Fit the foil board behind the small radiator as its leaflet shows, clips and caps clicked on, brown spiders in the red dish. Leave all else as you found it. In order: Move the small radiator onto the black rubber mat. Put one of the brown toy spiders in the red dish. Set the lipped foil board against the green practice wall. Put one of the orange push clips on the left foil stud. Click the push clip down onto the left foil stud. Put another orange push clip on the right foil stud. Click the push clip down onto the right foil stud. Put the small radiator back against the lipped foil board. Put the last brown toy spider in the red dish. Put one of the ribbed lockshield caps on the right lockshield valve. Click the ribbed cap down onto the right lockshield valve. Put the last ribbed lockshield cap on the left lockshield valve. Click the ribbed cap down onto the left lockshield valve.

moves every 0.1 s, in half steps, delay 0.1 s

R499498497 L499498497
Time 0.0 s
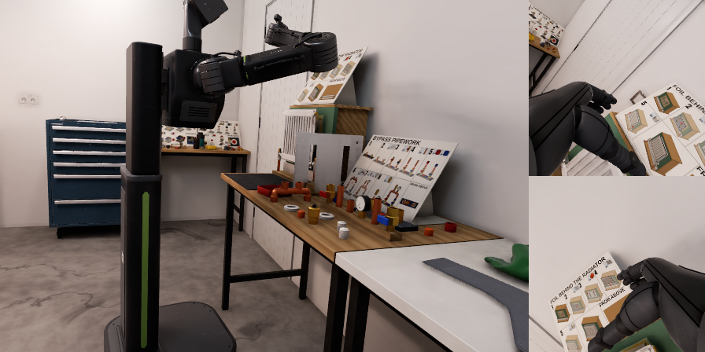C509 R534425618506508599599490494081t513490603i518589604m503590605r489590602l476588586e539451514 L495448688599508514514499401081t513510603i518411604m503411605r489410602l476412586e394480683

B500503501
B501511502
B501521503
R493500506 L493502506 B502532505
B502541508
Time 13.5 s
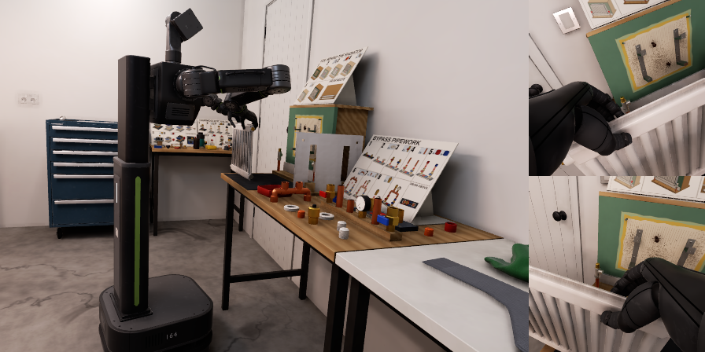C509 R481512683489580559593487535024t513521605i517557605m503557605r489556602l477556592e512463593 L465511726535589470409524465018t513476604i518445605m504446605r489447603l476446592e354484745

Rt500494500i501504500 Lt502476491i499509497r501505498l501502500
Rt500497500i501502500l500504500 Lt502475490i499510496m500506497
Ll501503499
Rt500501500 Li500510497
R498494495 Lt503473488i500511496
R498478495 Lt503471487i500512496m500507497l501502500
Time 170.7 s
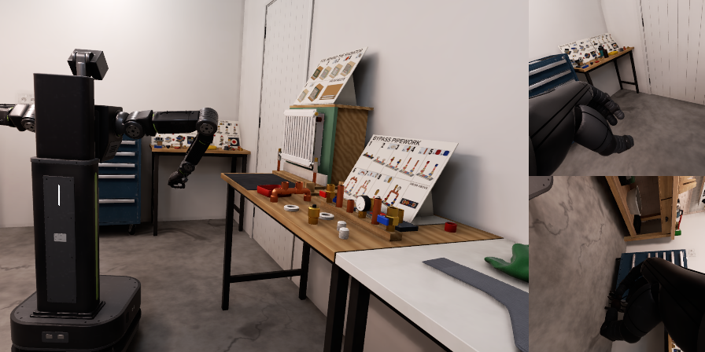C509 R392598704508582556401500515011t514521590i515552592m505537558r492534552l482534547e440507635 L249540723553584512484524404024t513479605i518443605m503443605r489443602l477441591e181515633

R499460497e500462500 L499462497e500462500
R499446497e500448500 L499448497e500452500
R499434497e498436499 L499434497e499448502
R501436498e498436499 L501434498e501448503
R500440500e500442500 L501438498e499448502
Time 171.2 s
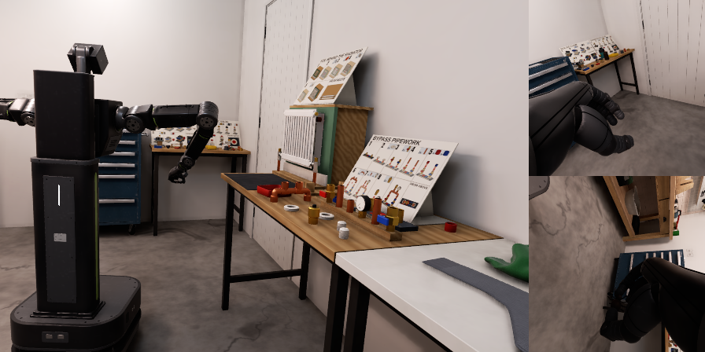C509 R392588704509582556401500515011t514521590i515552592m505537558r492534552l482534547e440496635 L249530723553584512484524404024t513479605i518443605m503443605r489443602l477441591e181506633

R500444500e500446500 L501444498e500448500
R500448500e500450500 L498448499e500448500
R499448497e500448500 L499448497e500448500
R499446497e500448500 L499446497e500448500
R499448497e500448500 L499448497e500448500
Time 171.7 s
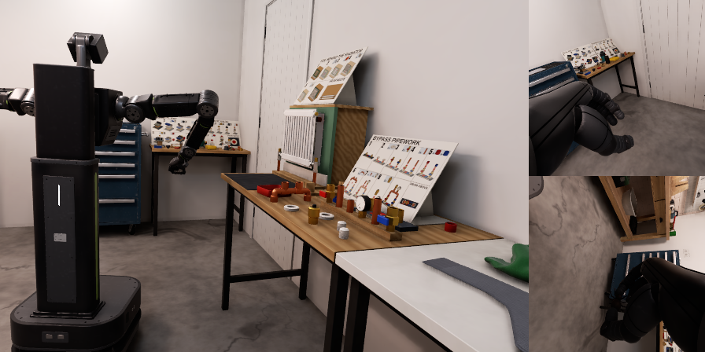C509 R392577704508582556401500515011t514521590i515552592m505537558r492534552l482534547e439485635 L249519723553584512484524404024t513479605i518443605m503443605r489443602l477441591e181496633

R501448498e500450500 L501448498e500450500
R501448498e500448500 L501448498e499450502
R501448498e500450500 L501450498e500450500
R499448497e500450500 L499448497e500448500
R499448497e500450500 L499448497e500448500
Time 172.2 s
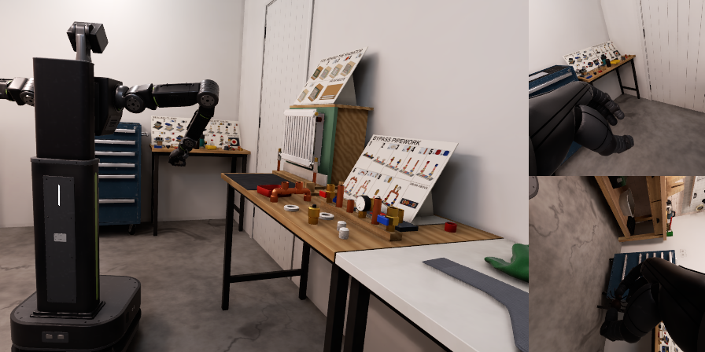C509 R392566704508582556401500515011t514521590i515552592m505537558r492534552l482534547e439475634 L249508723553584512484524404024t513479605i518443605m503443605r489443602l477441591e181485633

R499452497e501452503 L499450497e500448500
R500460500e501460503 L501460498e500448500
R500474500e501478503 L501474498
Re502486501 L501488498
hold
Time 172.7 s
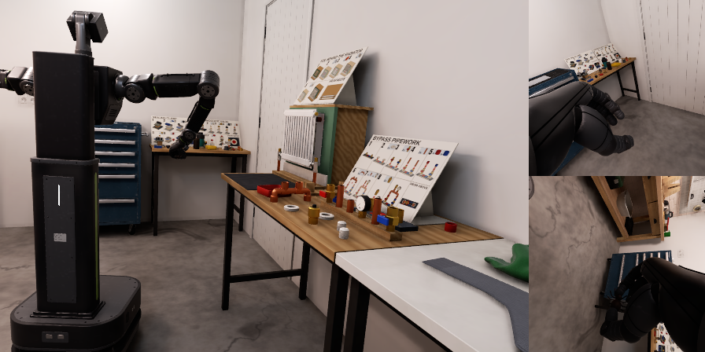C509 R392558704508582556401500515011t514521590i515552592m505537558r492534552l482534547e440468635 L249500723553584512484524404024t513479605i518443605m503443605r489443602l477441591e181476633

hold
hold
hold
hold
B502497495
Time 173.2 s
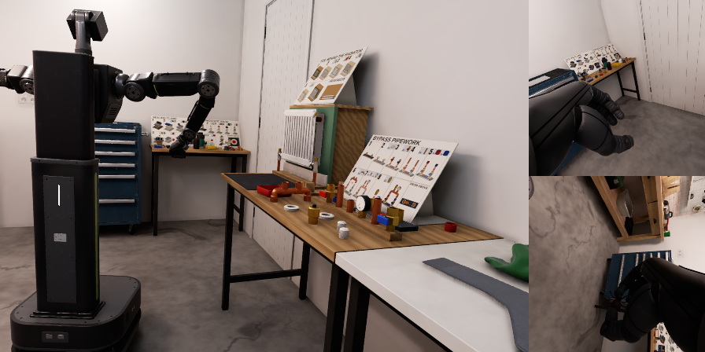C509 R392558704508582556401500515011t514521590i515552592m505537558r492534552l482534547e440467635 L249500723553584512484524404024t513479605i518443605m503443605r489443602l477441591e181476633

B504493486
B507488476
R504502500 B510483467
L504498500 B514478458
B516474450
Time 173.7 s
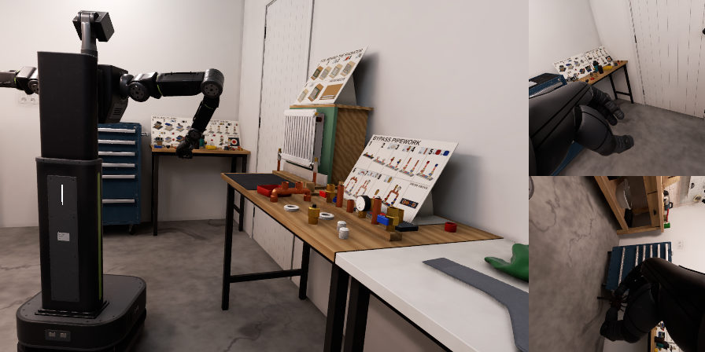C509 R407558700514582555403500524011t514521590i515552592m505537558r492534552l482534547e448468627 L267500733554584507475524406024t513479605i518443605m503443605r489443602l477441591e191476650

B517470443
B519467436
B521464430
B522461425
B523458421
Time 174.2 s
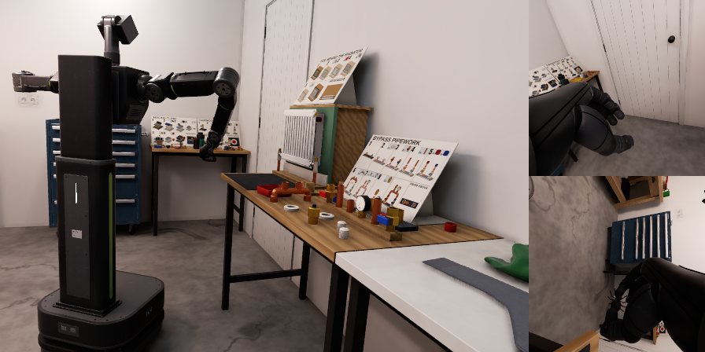C509 R443558685527582550412500547011t514521590i515552592m505537558r492534552l482534547e465468604 L314500751554584494453524415024t513479605i518443605m503443605r489443602l477441591e221476688

B523457418
B524456417
B524456417
B524456417
B523458419
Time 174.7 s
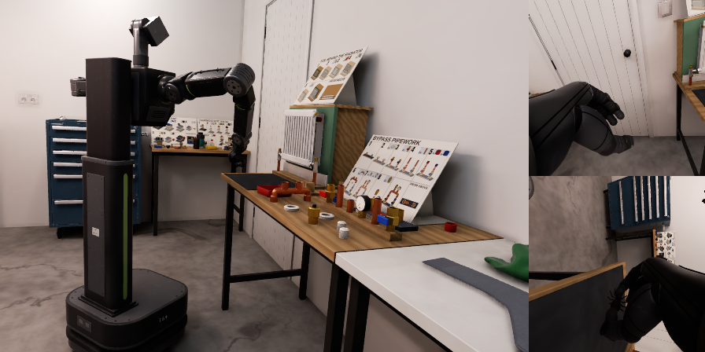C509 R482558654540582540430500571011t514521590i515552592m505537558r492534552l482534547e478467570 L379500755549584478430524433024t513479605i518443605m503443605r489443602l477441591e270476723

B523459422
B522461425
B520464430
B519467437
B517470444
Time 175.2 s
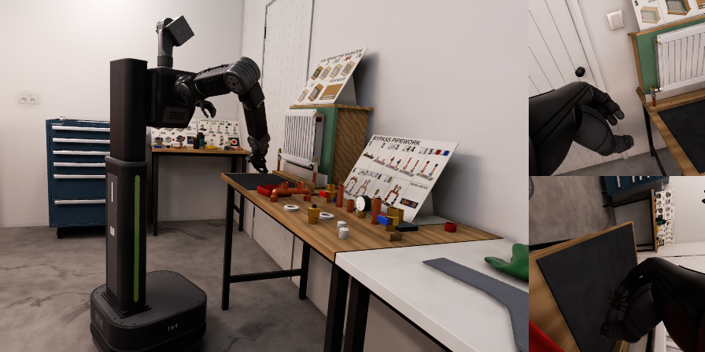C509 R507558618549582528451500587011t514521590i515552592m505537558r492534552l482534547e481467538 L434500743542584466414524454024t513479605i518443605m503443605r489443602l477441591e321476741

B515474451
B512479459
B510484468
B507489477
B504494487
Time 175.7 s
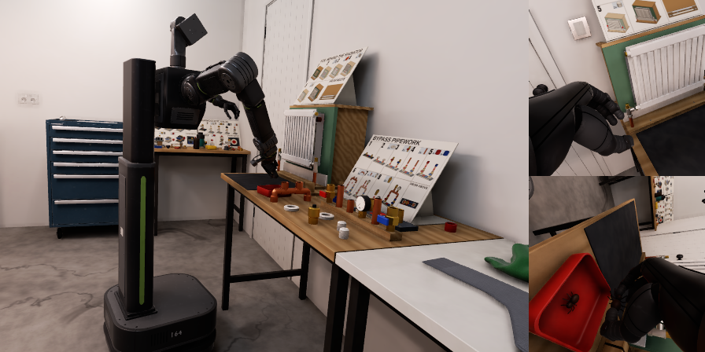C509 R516558597553582521464500593011t514521590i515552592m505537558r492534552l482534547e479467522 L461500730537584460409524467024t513479605i518443605m503443605r489443602l477441591e349476745

hold
hold
hold
hold
hold
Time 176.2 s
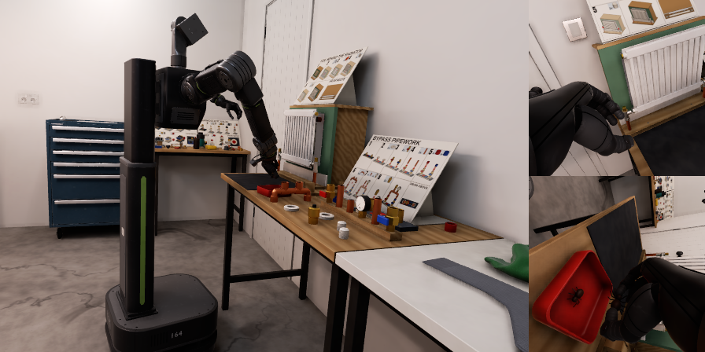C509 R516558596553582520465500594011t514521590i515552592m505537558r492534552l482534547e479467521 L462500730536584460409524467024t513479605i518443605m503443605r489443602l477441591e350476745

hold
hold
hold
R512520512
R526544525
R536562533501500498500
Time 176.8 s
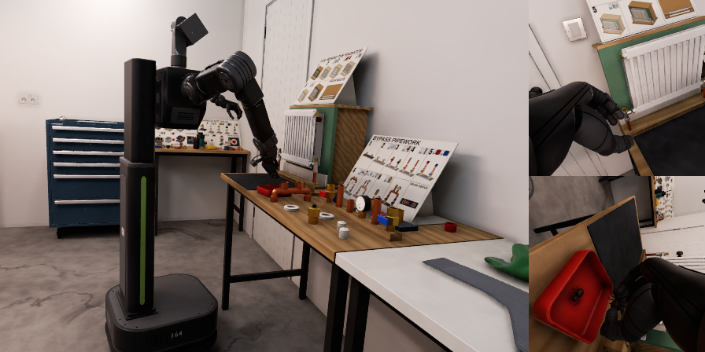C509 R517560597553582520464500593011t514521590i515552592m505537558r492534552l482534547e481471522 L462500730537584460409524467024t513479605i518443605m503443605r489443602l477441591e350476745

R535566530
R523564521
R512558512
R502540505
hold
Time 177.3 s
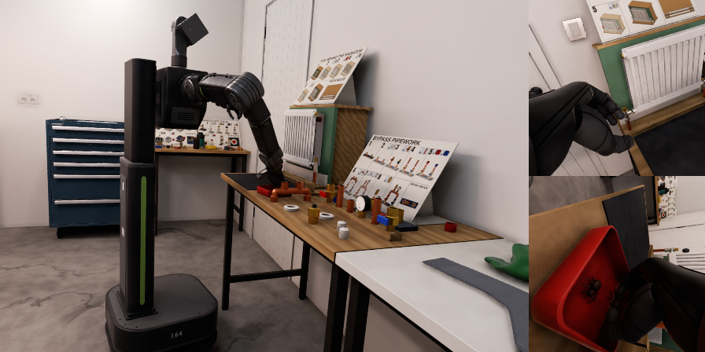C509 R523573602554582521464500593011t514521590i515552592m505537558r492534552l482534547e486484525 L462500730536584460409524467024t513479605i518443605m503443605r489443602l477441591e350476745

hold
hold
hold
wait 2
R499500497
hold
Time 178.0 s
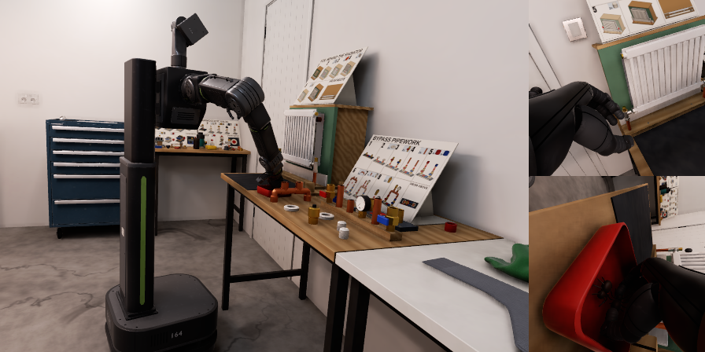C509 R523574602554582520464500593011t514521590i515552591m505537558r492534552l482534547e486485525 L462500730536584460409524467024t513479605i518443605m503443605r489443602l477441591e350476745

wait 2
Ri500499500
R499498497t500499500i500499500
R499496497i500501500
R498494499t500498500i500502500
R498482499t500498500i500503500
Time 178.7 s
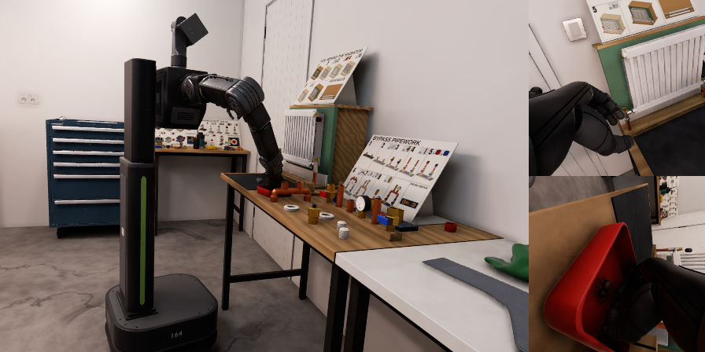C509 R523574602554582520464500593013t514520590i515554592m505537558r492534552l482534547e486485525 L462500730536584460409524467024t513479605i518443605m503443605r489443602l477441591e350476745

R496466498t500497500i500503500
R496446498i499506500m500500502r500500501l500500501
R497430497t500500501m500500503r500500502
R498416495t500501500m500500503r500499502l500500501e490428493
R499414493t500501500m500500502r500499502l500500501e482424490
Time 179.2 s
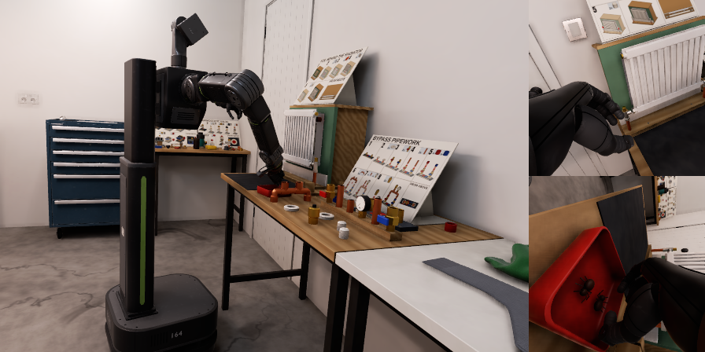C509 R523565602554582520465500594018t514517591i514560592m505537560r492534553l482534547e485475524 L462500730536584460409524467024t513479605i518443605m503443605r489443602l477441591e350476745

R498434495m500500502r500500502l500500501
Rl500500501
Rl500500501
hold
hold
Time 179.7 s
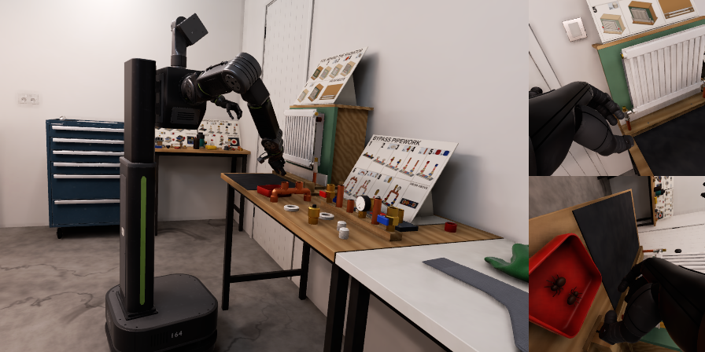C509 R522555601554582520464500593018t514518590i514561592m505536562r492534555l482534549e483468523 L462500730536584460409524467024t513479605i518443605m503443605r489443602l477441591e350476745

Rl500499501
Rt500500501i500501501
Rt500496507i499507508
Rt500485513i498517513
Rt499476512i499522510
Rt499477505i501517503
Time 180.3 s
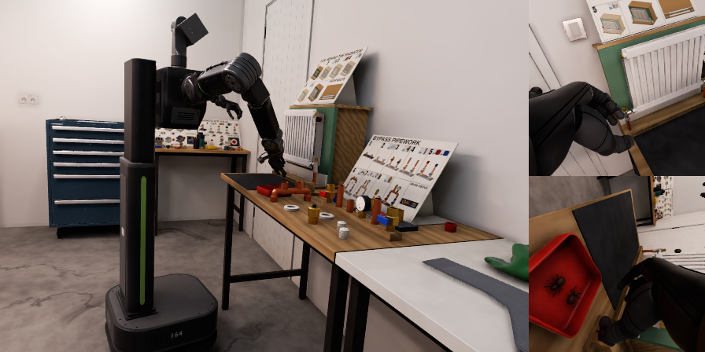C509 R523555601554582520464500593042t514503604i512580605m505537562r492534555l482533550e483468523 L462500730536584460409524467024t513479605i518443605m503443605r489443602l477441591e350476745

Ri501510499
hold
Ri500503499
hold
R503492479500506500500t500505501i500494501
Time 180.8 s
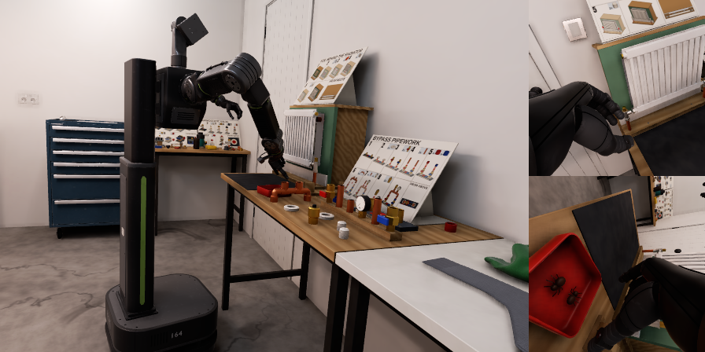C509 R523555601554582520464500593060t513490603i513588604m505537562r492534555l482533550e483468523 L462500730536584460409524467024t513479605i518443605m503443605r489443602l477441591e350476745

R510480448501514498500t500511501i500488501
R517470416502524496500t500513501i500488501
R522462394501530494500t500512500i500492499
R525460382501534494500t500511500i500492499
R527460379501536494500t500502500i500500499
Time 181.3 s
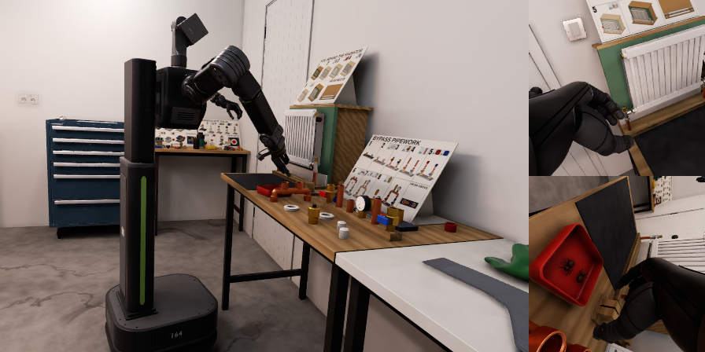C509 R527549585558580512479500598035t513507605i513572605m505537562r492534555l482533550e470463517 L462500730536584460409524467024t513479605i518443605m503443605r489443602l477441591e350476745

R528460377502536495500t500513499i501489499m500500499r500500499l501500499
R528460377502536495500t500502500i500496500m500500501r500500501l501500500
R528458377502536495500t500503500i500496500m500500501r500500501
R528458377501536494500t500508499i500490499m500500499r499500500
R530460378501536494500t500499500i499500500m500500499
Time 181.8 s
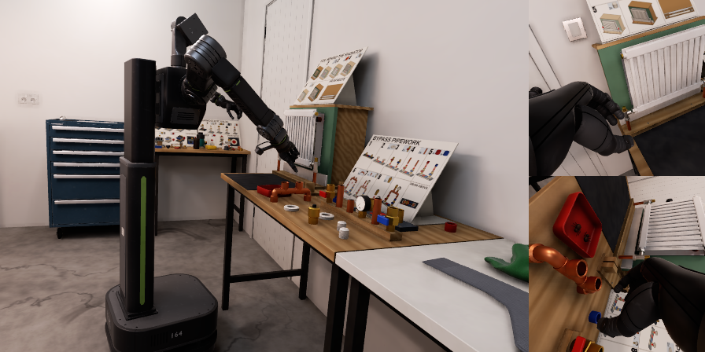C509 R533541559562578498505499600023t513514604i513563605m505537563r492534556l482533550e454459513 L462500730536584460409524467024t513479605i518443605m503443605r489443602l477441591e350476745

R530466378500536496500t500499500
R532472377502538496500i500505501m500500501
R535480376502540496500r501500500
R539490375501542498500
R541504376500542500500
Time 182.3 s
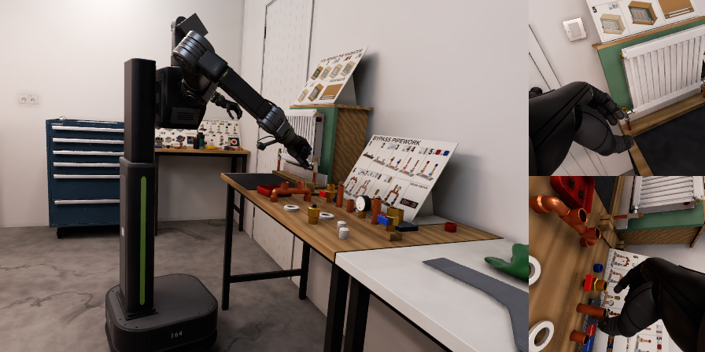C509 R540536533561577482532497595025t513514604i513565606m505536563r492534555l482533550e448458513 L462500730536584460409524467024t513479605i518443605m503443605r489443602l477441591e350476745

R545520382501544503500
R548542390501544503500
R551560398502544505500
R551576409501542507500
R550586415500542509500
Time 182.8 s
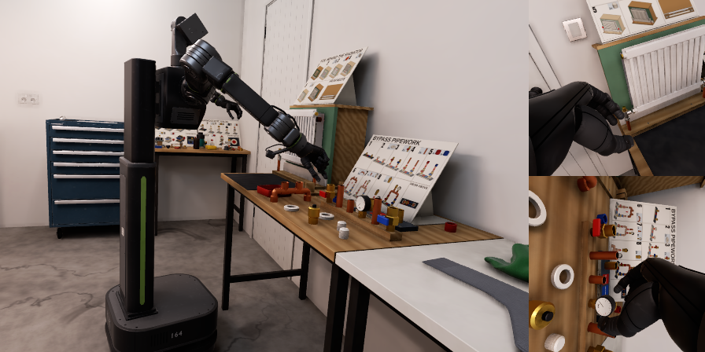C509 R550545509551579466559497581025t513514604i513565606m505536563r492534555l482533550e457465513 L462500730536584460409524467024t513479605i518443605m503443605r489443602l477441591e350476745

R550592421502542510500
R546584431500538509500
R533556455499526506500
hold
R504506495
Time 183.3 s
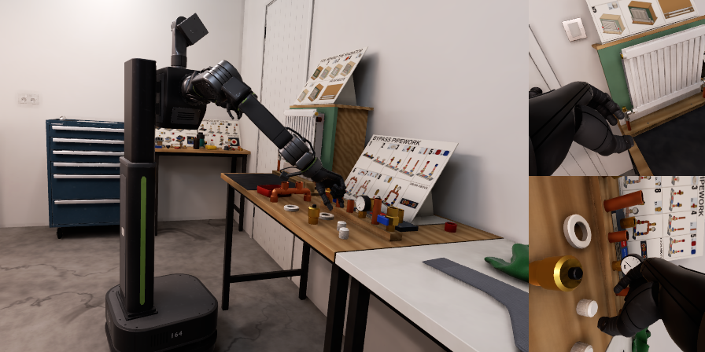C509 R558560496537582457576500566025t513514604i513565606m505536563r492534555l482533550e470476516 L463500730536584460409524467024t513479605i518443605m503443605r489443602l477441591e350476745

hold
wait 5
R497498501
hold
hold
R501518498
